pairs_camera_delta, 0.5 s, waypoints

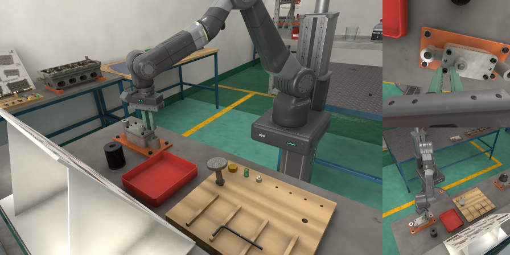R -144 -5 876, 8 88 47, -91 -14 40, 14. Base. Camera 465, -7 -88 -46

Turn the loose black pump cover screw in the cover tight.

position x=-1 y=+1 z=-3 rotation rx=-5.7 ry=-60.2 rz=-31.7 grip=-1 | base forward=+0 left=+0 turn_left=+0.0
